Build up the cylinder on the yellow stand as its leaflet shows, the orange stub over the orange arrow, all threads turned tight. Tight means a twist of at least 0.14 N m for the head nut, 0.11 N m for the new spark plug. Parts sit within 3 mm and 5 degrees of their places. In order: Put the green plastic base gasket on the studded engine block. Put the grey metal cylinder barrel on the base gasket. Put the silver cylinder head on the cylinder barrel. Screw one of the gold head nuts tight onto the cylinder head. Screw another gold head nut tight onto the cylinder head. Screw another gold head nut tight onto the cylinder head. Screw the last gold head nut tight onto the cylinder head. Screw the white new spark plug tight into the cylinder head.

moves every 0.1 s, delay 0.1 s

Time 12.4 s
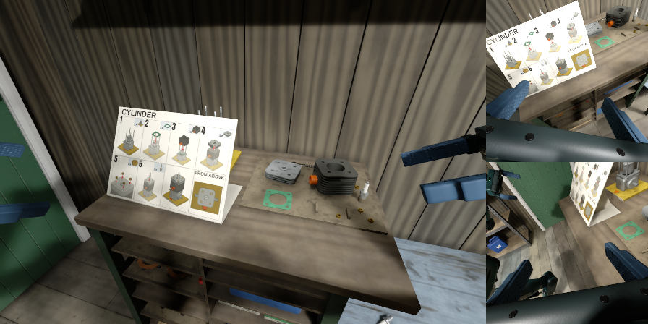C529 R557536311420549534546514588110e622575263 L425543320543553573562542434110e372572242 E492530

hold
R500498500 L500498500
R500495500e500495500 L500495500e500495500
R500489500e499490500 L500490500e500489499
R500484500e499484500 L500484500e501484499
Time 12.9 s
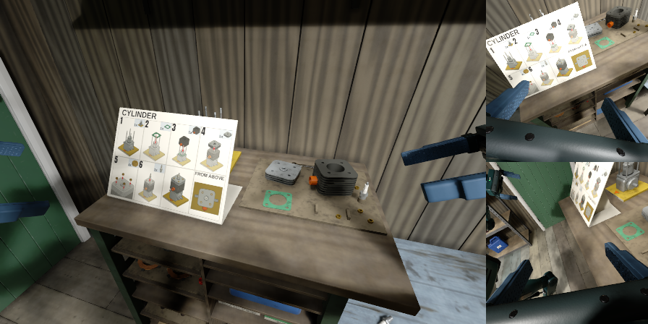C529 R557536311420549534546515588110e622575263 L425543320543553573562542434110e372572242 E492530

R500480500e500480500 L500480500e500480500
R500476500e502475500 L500476500e499476501
R500473500e503472501 L500473500e498473502
R500476500e501476501 L500476500e499476501
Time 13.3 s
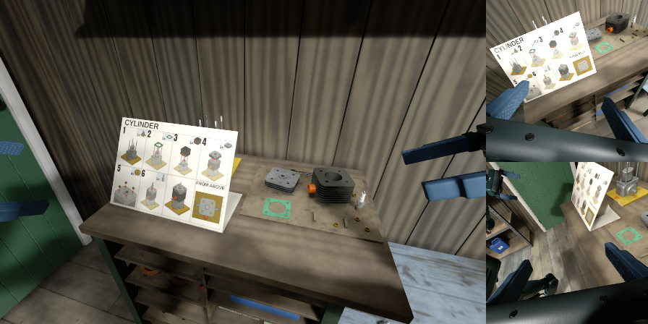C529 R557535311420549534546514588110e623575263 L425542320543553573562542434110e372572242 E492530

R500480500e500480500 L500480500e500480500
R500482500e499482500 L500481500e501482500
R500481500e499481500 L500481500e501481500
R500479500e500479500 L500480500e500480500
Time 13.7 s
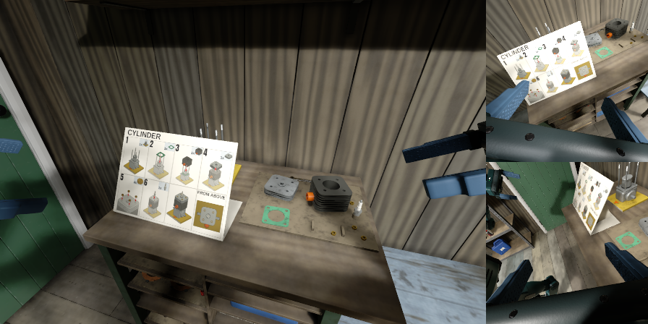C529 R557535311420549534546514588110e623575263 L425542320543553573562542434110e371572242 E492530

R500478500e501478500 L500479500e500479500
R500480500e500480500 L500480500e500480500
R500481500e500481500 L500480500e500480500
R500482500e499482500 L500481500e500481500
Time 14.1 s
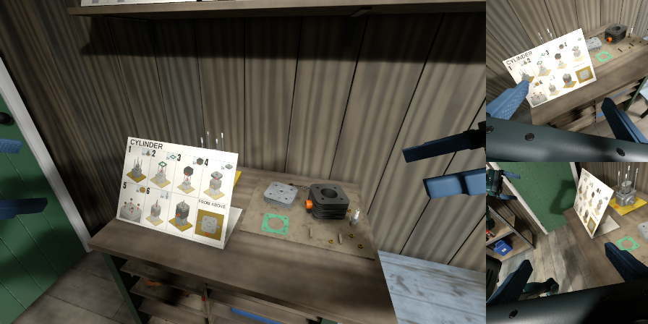C529 R557535311420549534546514588110e623574263 L425541320543553573562542434110e371571242 E492530

R500480500e500481500 L500480500e500480500
R500480500e500480500 L500481500e500481500
R500481500e500481500 L500481500e500481500
R500481500e500481500 L500480500e500481500
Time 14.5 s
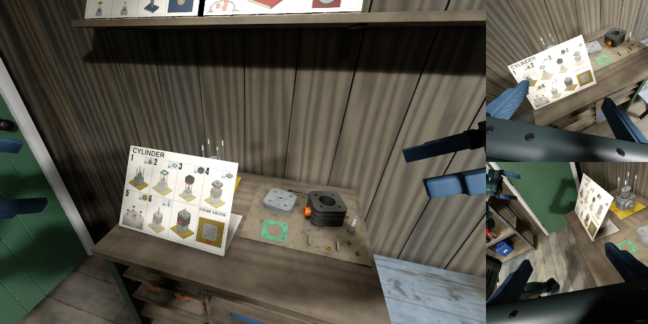C529 R557535311420549534546514588110e623574263 L425541320543553573562542434110e371571242 E492530

R500481500e500481500 L500481500e500481500
R500481500e500481500 L500481500e500481500
R500482500e500482500 L500482500e500482500
R500483500e499483500 L500483500e501483499
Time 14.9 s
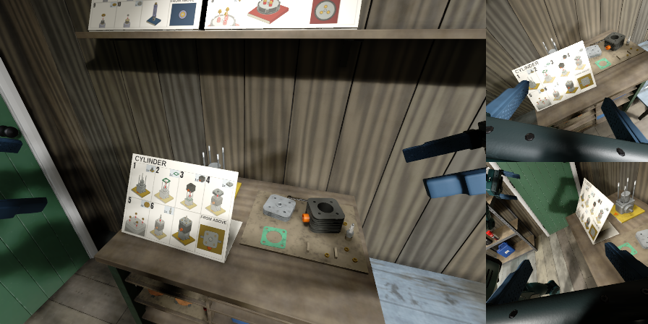C529 R557535311420549534546514588110e623573263 L425541320543553573562542434110e371570243 E492530

R500488500e496488499 L500488500e503487497
R500493500 L500493500
hold
hold
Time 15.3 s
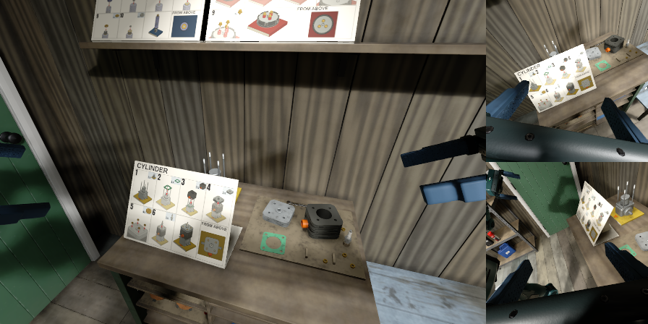C529 R557537311420549534546514588110e622576263 L425543320543553573562542434110e372572242 E492530

hold
hold
hold
B502501506
B505502517
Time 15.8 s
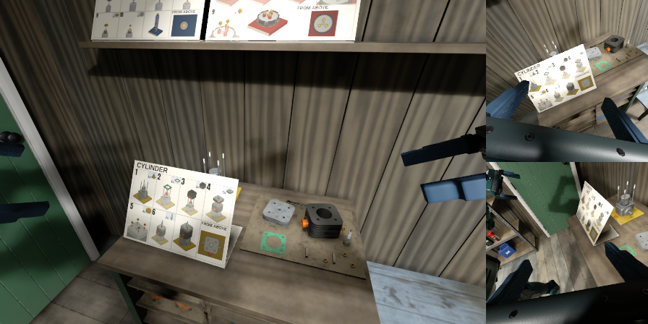C529 R557536311420549534546514588110e622575263 L425543320543553573562542434110e372572242 E492530

B509503531
B512505543
B515507554
B517508562
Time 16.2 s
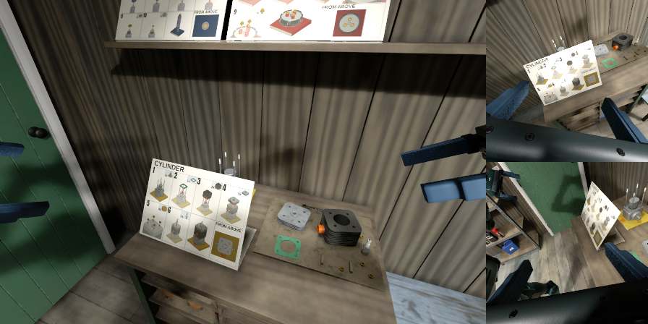C529 R557536311420549534546514588110e622575263 L425543320543553573562542434110e372572242 E492530

B519509569
B520509572
B520509574
B520509574
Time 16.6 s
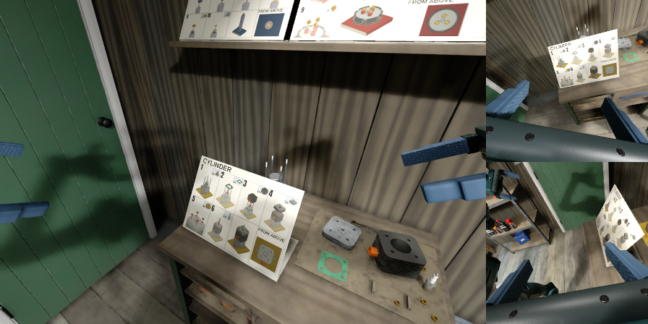C529 R557536311420549534545515588110e622575263 L425543320543553573562542434110e372572242 E492530

L500500500 B519509569
B518508563
B516507556
B513506546
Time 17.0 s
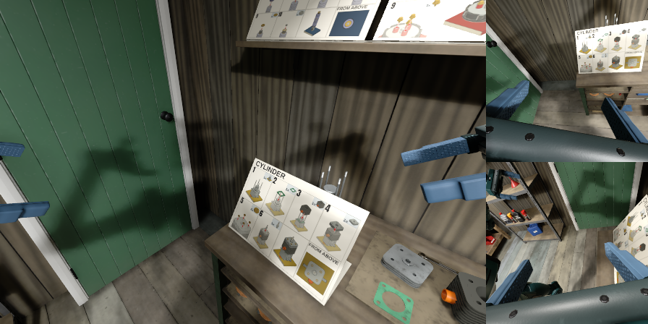C529 R557536311420549533545515588110e621575266 L425543320543553573562542434110e371572240 E492530

B509504534
B506502521
B503501510
B502499508
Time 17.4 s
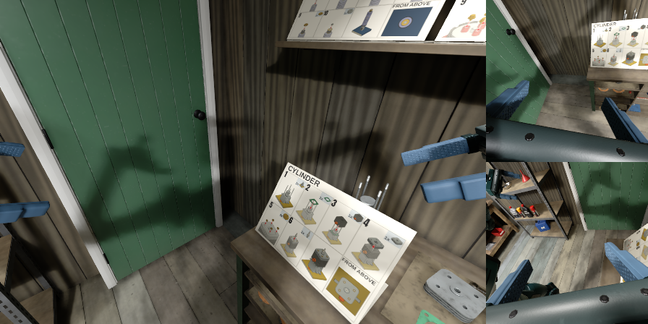C529 R557536311420549534546514588110e623575263 L425543320543553573562542434110e372572242 E492530

B503496517
B506493531
B510490544
B513488554
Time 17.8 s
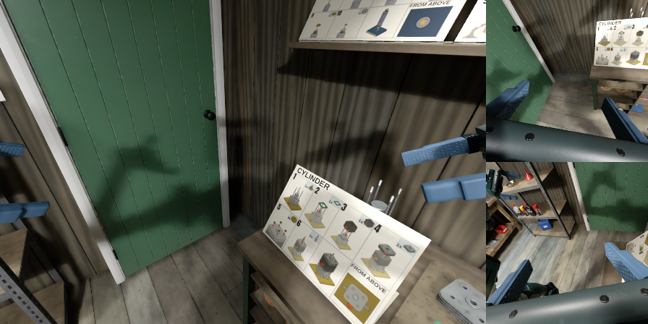C529 R557536311420549534546514588110e622575263 L425543320543553573562542434110e372572242 E492530

B515487563
B516486568
B516485573
B517485574
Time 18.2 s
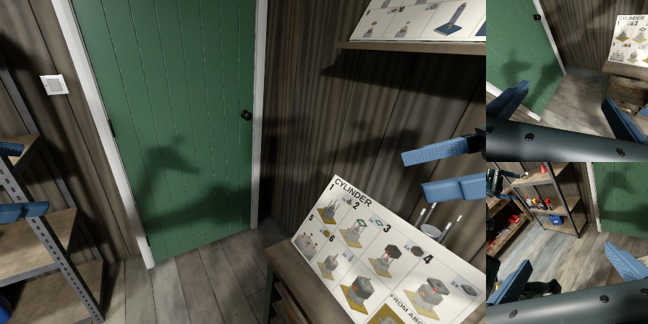C529 R557536311420549534546514588110e622575267 L425543320543553573562542434110e372572239 E492530

B517485573
B516486569
B514487563
B512488555
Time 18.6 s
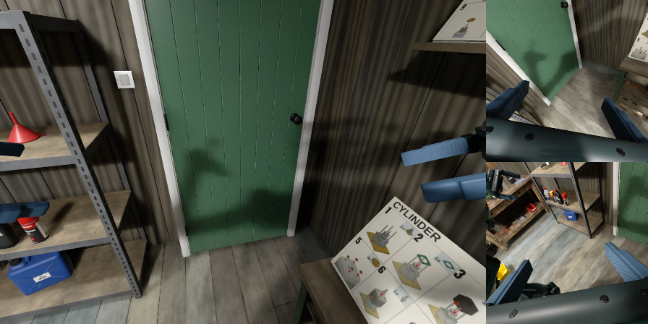C529 R557536311420549533545515588110e622575263 L425543320543553573562542434110e372572242 E492530

B510490546
B507493534
B505496521
B502498508
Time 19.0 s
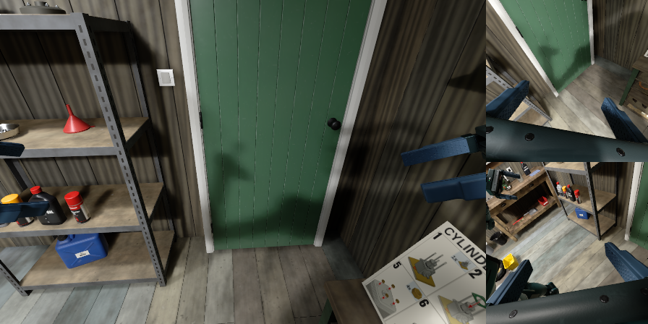C529 R557536311420549533545515588110e622575262 L425543320543553573562542434110e372572242 E492530

hold
hold
hold
hold
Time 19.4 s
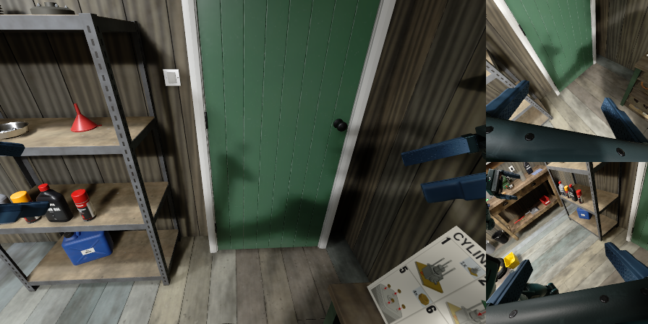C529 R557536311420549534546514588110e622575263 L425543320543553573562542434110e372572242 E492530

E498500
E485502
E459506
E427511
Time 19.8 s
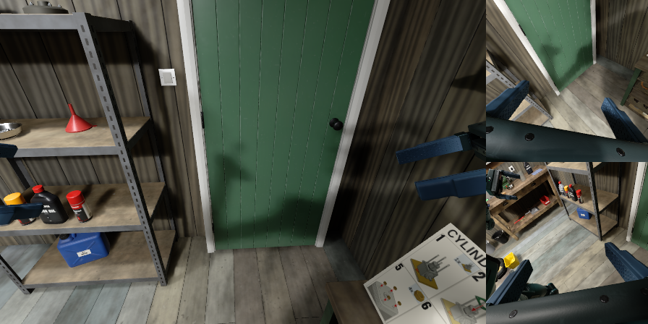C529 R555536313419549531543514589110e621575267 L422543318541553575564542436110e371572238 E490530

E395516
E371520
E357522
E354522
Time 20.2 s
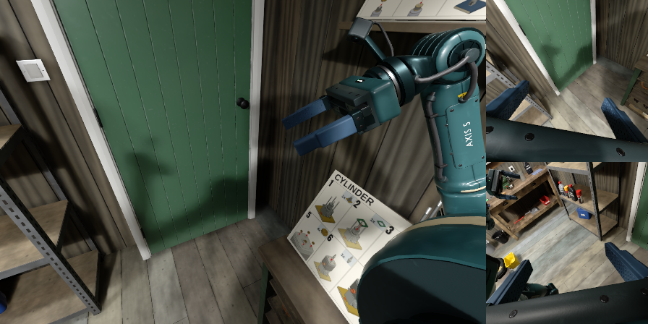C533 R512535329413549492499514599110e592574317 L390541275503553585586542471110e381570181 E464534

E361521
E379518
E407514
E443509
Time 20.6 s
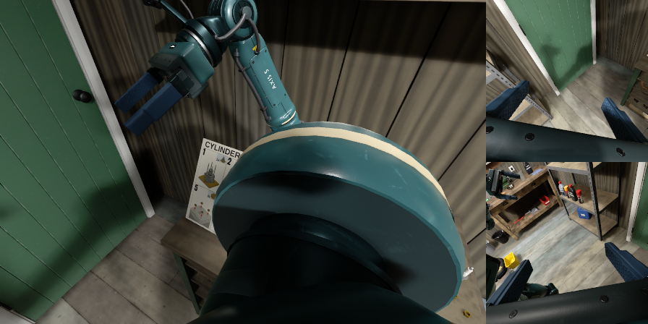C538 R454533320432549445444514582110e528572355 L384540208456553573588542523110e428568124 E430539

hold
hold
hold
hold
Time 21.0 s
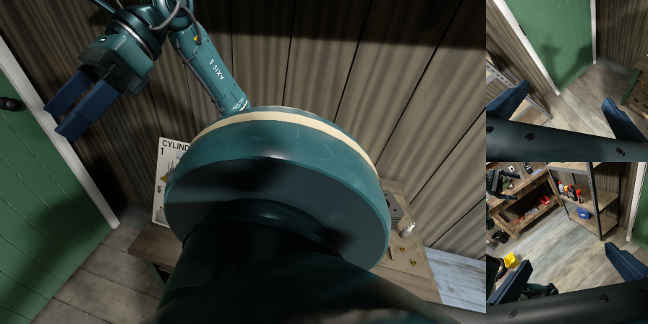C539 R442532313441549436433514573110e510571358 L388539192446553566584542536110e444568115 E422541

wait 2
E500499
E514488
E541465
E572440
E591423
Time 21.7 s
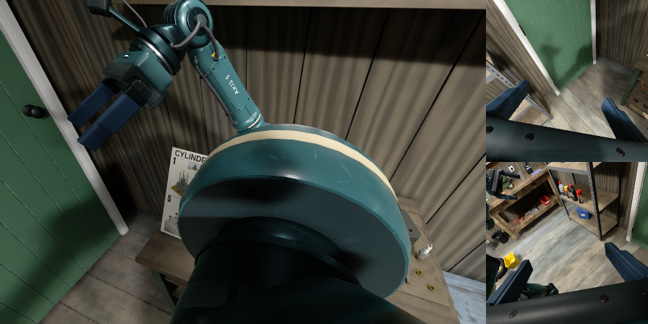C535 R450534318435549442440514579110e522573355 L385541202452553570587542527110e433570120 E428536

E590424
E569442
hold
hold
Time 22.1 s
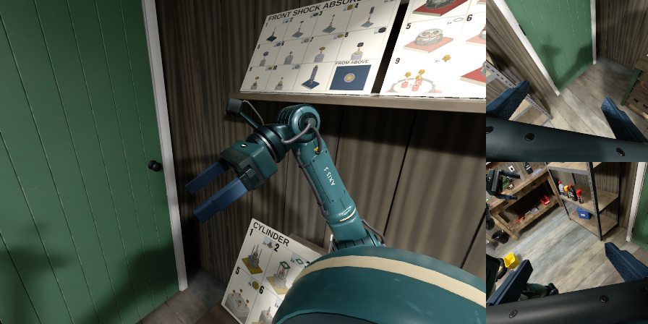C517 R484540327419549468472514595110e564579337 L382547241480553583591542495110e399576148 E448519

hold
hold
hold
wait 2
R501489500500501499490
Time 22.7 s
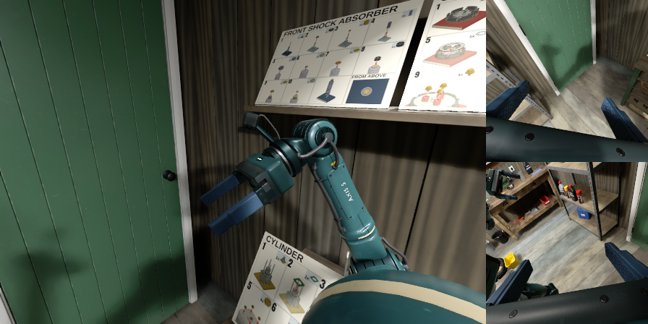C516 R487541327418549471475514596110e568580335 L383548245483553583591542492110e396577152 E450517

R504476500500502497500
R512468498500503496500
R523469496499505494500
R537482493499506493500
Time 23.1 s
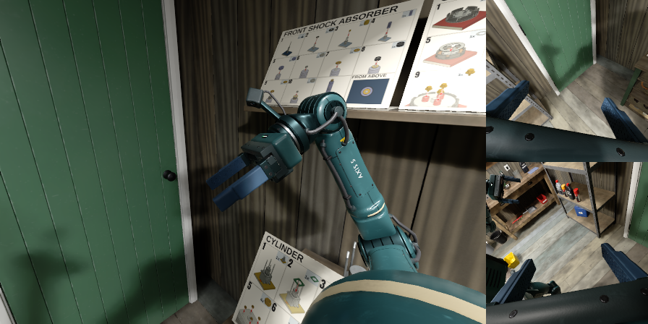C516 R491531327419553474479516597100e572569338 L383548245483553583591542492110e396577152 E450517

R547500491499506492500
R550516491499506492500e496522495
R547525492499506491500e503524490
R538525493499505492500e512519485
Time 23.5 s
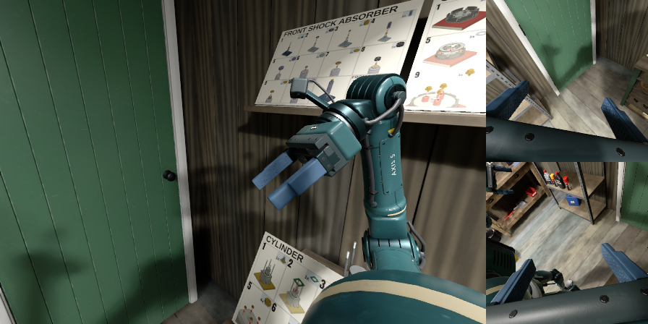C516 R511532323423561481491519598100e573569337 L383548245483553583591542492110e396577152 E450517

R528520495499504494500e524512478
R523518496499503494500e531508473
R523519495499503494500e534506467
R524519495500504495500e533506463
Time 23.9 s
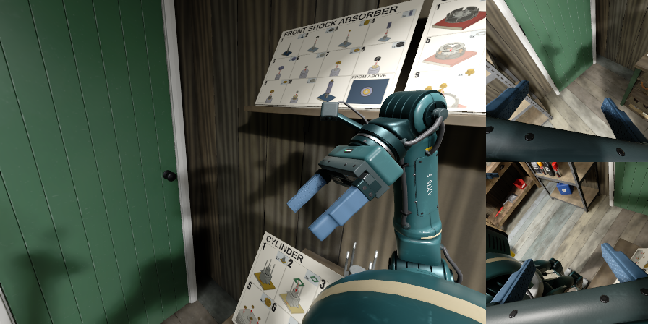C516 R524541320428568484499522598100e581576328 L383548245483553583591542492110e396577152 E450517

R524520496500504494500e533505459
R524521496499504494500e531503455
R528526495499505493500e532501442
R535533494499507491500e533499425
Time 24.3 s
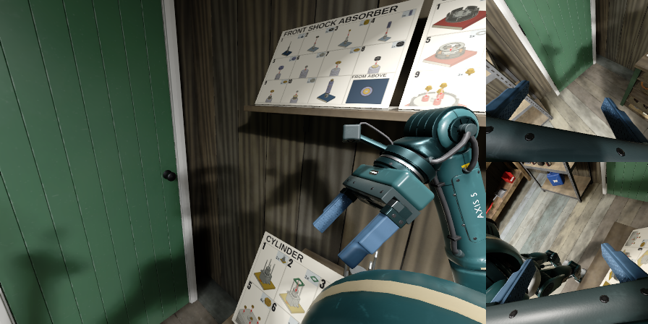C516 R534550318433573488507522597100e595578310 L383548245483553583591542492110e396577152 E450517

R540538493499508490500e526495418
R540539492499507490500e515492422
R539540492499507490500e505492429
R539540493499508489500e498493437
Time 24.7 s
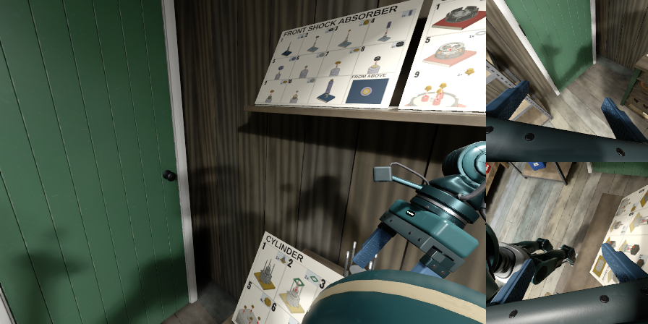C516 R551567315443582494521522595100e605577275 L383548245483553583591542492110e396577152 E450517

R539541493499508489500e493496447
R538541493499508490500e489501456
R537541494499508490500e486506464
R536542494499508489500e485509471
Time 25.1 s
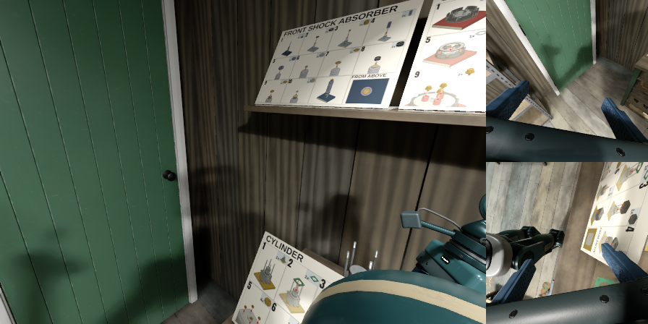C516 R569585311456590498536520591100e602576251 L383548245483553583591542492110e396577152 E450517

R536543494499508489500
R535543494499508490500
R534543494499507490500
R534544495499507490500
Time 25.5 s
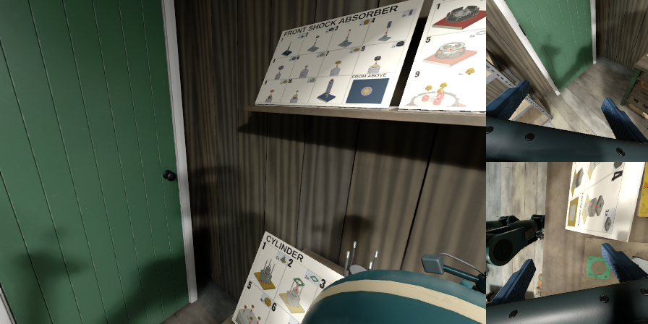C516 R584604307470595500549515586100e594580239 L383548245483553583591542492110e396576152 E450517

R533545495499507490500
R532545495500507491500
R530545495500507491500
R529547495499507491500
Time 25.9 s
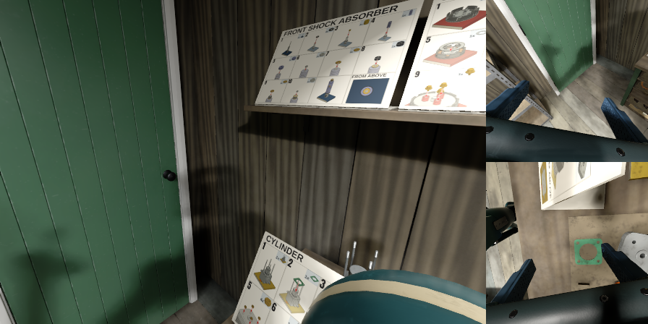C516 R599624304483599501560510580100e588584233 L383548245483553583591542492110e396576152 E450517

R528547496499507491500e488514499
R527548497500507491500e483524504
R521546498500505493500e482526506
R516543499500504495500e486520507
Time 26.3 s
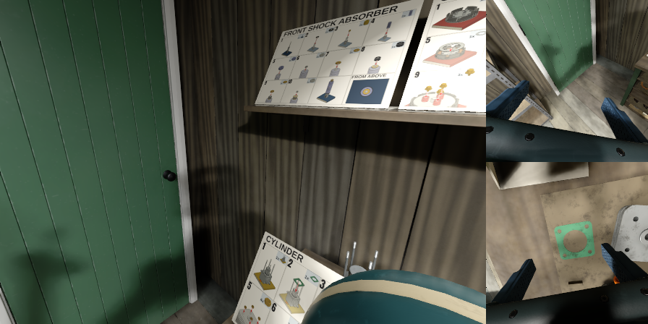C516 R610643302495600500567504574100e583591233 L383548245483553583591542492110e396577152 E450517

R511534500501503496500
R505525501
R501514502
R500505501
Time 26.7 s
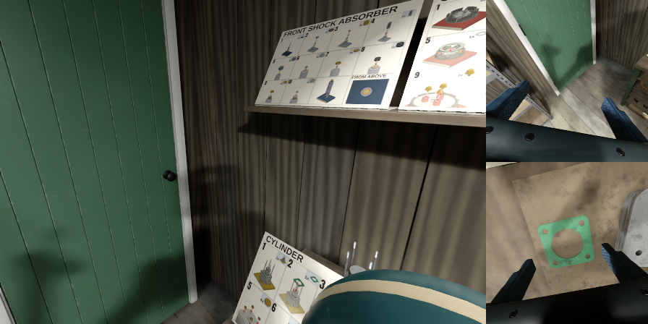C516 R615660301500600500570500571100e578597235 L383548245483553583591542492110e396577152 E450517

hold
hold
R500500501
R500504502
R499509503
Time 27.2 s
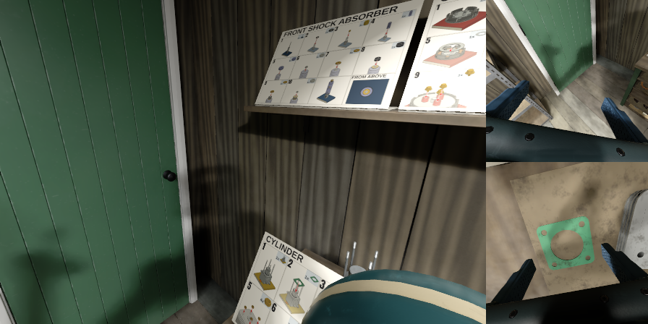C516 R615660301500600500570500571100e578597235 L383548245483553583591542492110e396577152 E450517

R499514502
R500516501500499499500
R500514501
R500510500500500500500
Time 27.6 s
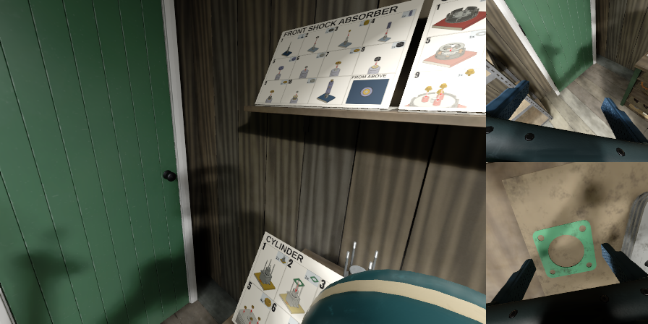C516 R615666302501600500570500571100e578599237 L383548245483553583591542492110e396577152 E450517

R500506500
R500504500e497504501
hold
hold
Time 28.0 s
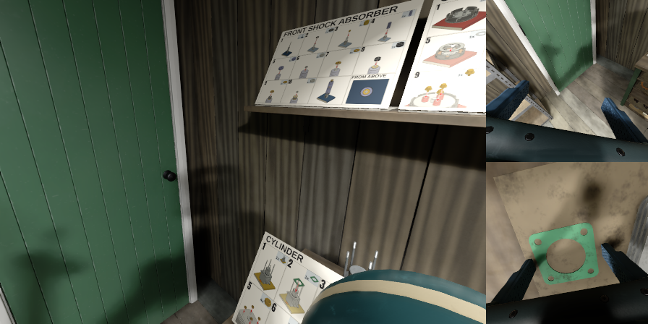C516 R614669302500600500570500572100e577600238 L383548245483553583591542492110e396577152 E450517

hold
R500501500500500500495
hold
hold
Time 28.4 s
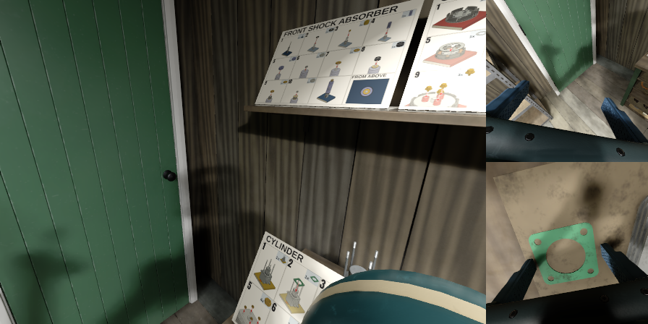C516 R615668302500600500570500571095e577600238 L383548245483553583591542492110e396577152 E450517

R499501500500500500495
hold
R500501500500500500495
R500501500
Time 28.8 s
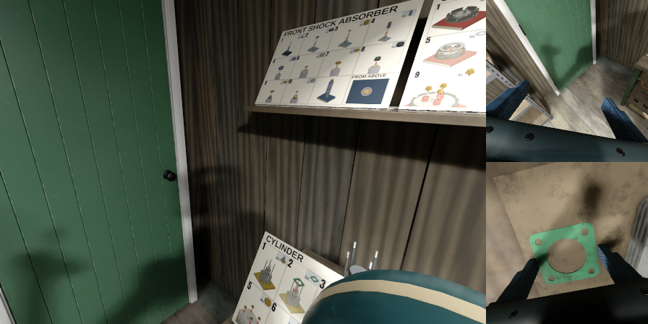C516 R614668302500600500570500571088e577600238 L383548245483553583591542492110e396577152 E450517

R500501500500500500495
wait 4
R500489500
R500476500
R500463502e507490495
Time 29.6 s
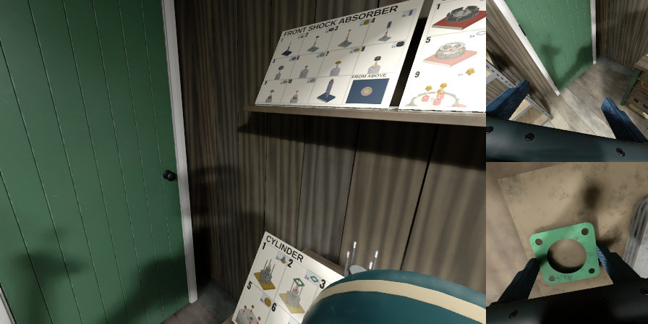C516 R614665302500600500570500572088e577600237 L383548245483553583591542492110e396577152 E450517

R499454506e509489497
R497449511e514488502
R496449514e517488507
R496450519e520488514
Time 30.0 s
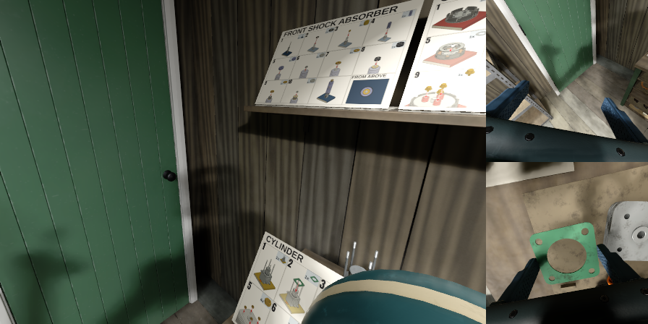C516 R614645305501600500570499571088e581595236 L383548245483553583591542492110e396577152 E450517

R495452523e522489521
R494453528e523490527
R492456531e523490533
R492459534e522489538
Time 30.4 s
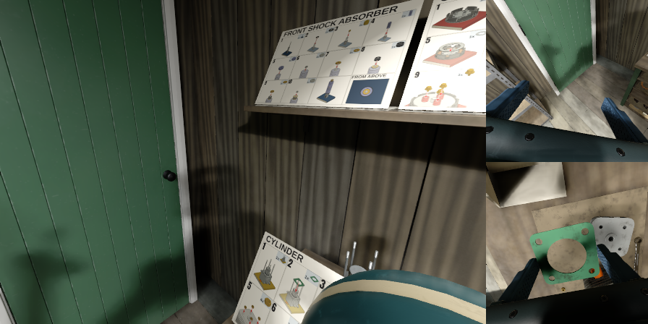C516 R611623316500600500570500571088e591590245 L383548245483553583591542492110e396577152 E450517

R492462537
R491464541e521480543
R490467543e520474543
R489471545e516473545
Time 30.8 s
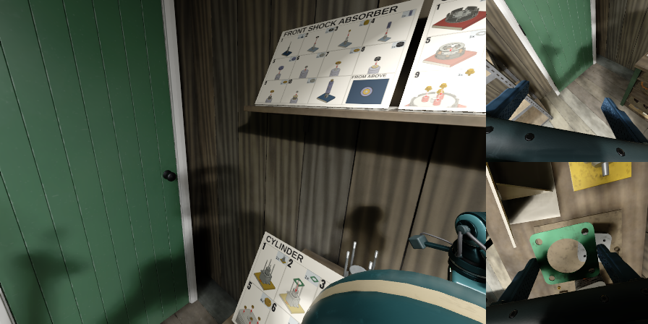C516 R608608331500600500570500571088e601583262 L383548245483553583591542492110e396577152 E450517

R489475547e510475547
R489480549
R488485551
R488491552
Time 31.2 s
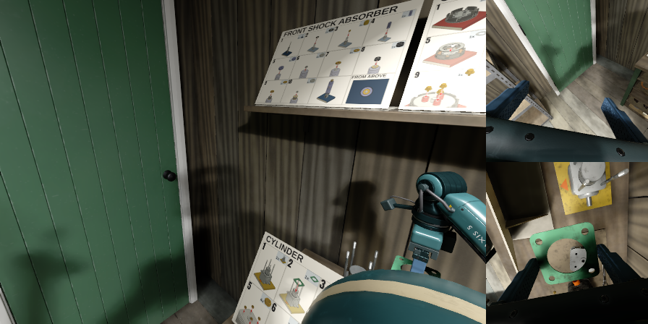C516 R604596355500600500570500571088e606572283 L383548245483553583591542492110e396577152 E450517

R488498553
R489508552e485492545
R490518549e482497540
R491525540
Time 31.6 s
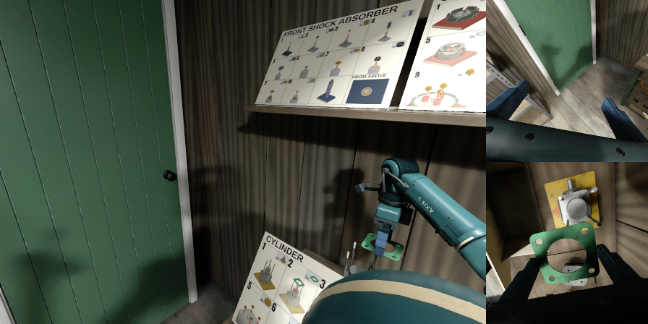C516 R599597377500600499570501571088e602566304 L383548245483553583591542492110e396577152 E450517

R494528530501500499500
R497525519
R498520511
R499514505
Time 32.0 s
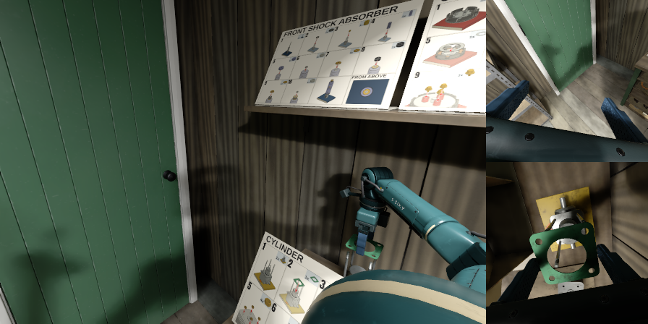C516 R597607389501600499570500571088e597564315 L383548245483553583591542492110e396577152 E450517

R500508501
R501504499
R501503499
hold
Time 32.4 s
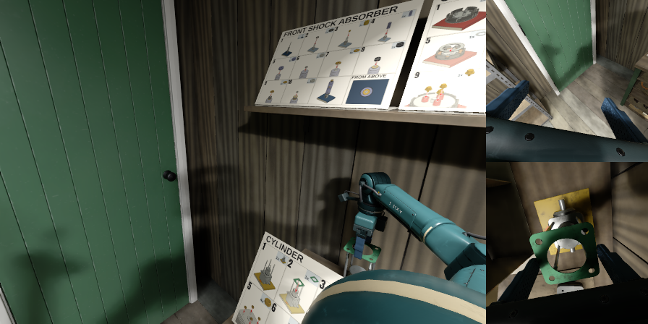C516 R596611390501600500570499571088e597564315 L383548245483553583591542492110e396577152 E450517

hold
hold
R501502500
R502504501500501500500e498506500
R502504501e497508501
